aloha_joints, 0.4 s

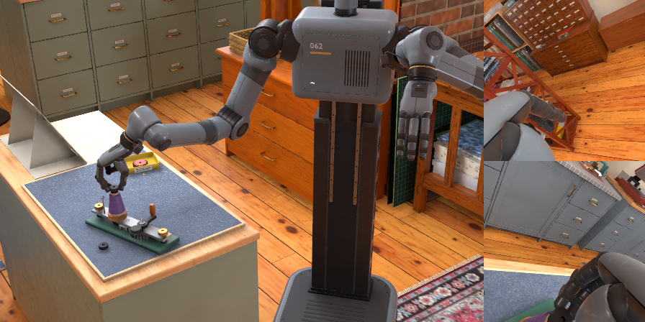R joints 1 20 24 101 -11 -87 54, 440 -595 154, 0 1 -100, 22 -98 -1, 19, tips 17 29 123, 25 65 124, 6 64 124, -13 42 58. L joints 41 64 -19 130 58 -98 54, 557 215 431, 0 1 -100, -100 1 0, 96, tips 17 13 122, 29 -106 123, 6 -107 125, -18 -107 121. Torso joints 722. Base. Camera 1977 252 1094, -85 -26 -45, -27 96 -3
[0.724, 1.121, -0.323, 2.267, 1.007, -1.707, 0.939, 1.00, 0.017, 0.013, 0.122, 0.029, -0.106, 0.123, 0.006, -0.107, 0.125, -0.018, -0.107, 0.121, 0.010, 0.357, 0.419, 1.761, -0.188, -1.524, 0.951, 0.20, 0.017, 0.029, 0.123, 0.025, 0.065, 0.124, 0.006, 0.064, 0.124, -0.013, 0.042, 0.058, 0.722, 0.000, 0.000, 0.000]

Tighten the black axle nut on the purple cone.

[0.726, 1.120, -0.325, 2.268, 1.007, -1.709, 0.941, 1.00, 0.017, 0.013, 0.122, 0.029, -0.106, 0.123, 0.006, -0.107, 0.125, -0.018, -0.107, 0.121, 0.376, 0.315, 0.508, 1.332, -0.554, -1.915, 1.659, 0.04, 0.018, 0.039, 0.120, 0.024, 0.059, 0.123, 0.006, 0.060, 0.123, -0.013, 0.043, 0.057, 0.722, 0.000, 0.000, 0.000]
